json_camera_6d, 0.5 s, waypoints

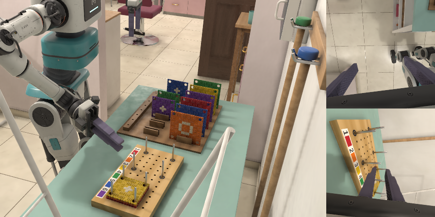R -144 115 1168, 76 57 -31, 18 -64 -74, 24. L -149 -408 1885, -6 88 48, -17 47 -87, 128. Base. Camera 775, 6 -88 -48
{"right": {"position": [-0.144, 0.115, 1.168], "rotation": [0.628, -0.508, 0.590, 0.180, -0.642, -0.745], "gripper": 0.024}, "left": {"position": [-0.149, -0.408, 1.885], "rotation": [0.984, 0.130, -0.121, -0.168, 0.465, -0.869], "gripper": 0.128}, "base": [0.000, 0.000, 0.000]}

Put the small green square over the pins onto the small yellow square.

{"right": {"position": [-0.070, 0.033, 1.287], "rotation": [0.877, -0.437, 0.201, 0.127, -0.193, -0.973], "gripper": 0.024}, "left": {"position": [-0.149, -0.408, 1.885], "rotation": [0.984, 0.130, -0.121, -0.168, 0.464, -0.870], "gripper": 0.128}, "base": [0.000, 0.000, 0.000]}
